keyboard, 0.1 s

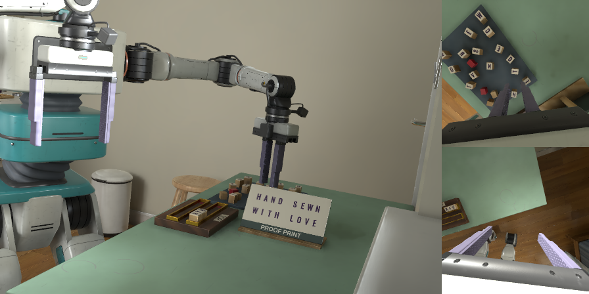R -262 191 1004, 0 100 0, -73 0 -68, 128. L 169 336 1445, 0 100 -1, 63 0 -78, 30. Base. Camera 418, 2 17 98, 99 -11 0

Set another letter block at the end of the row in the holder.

L> d14 f2 w12 q9
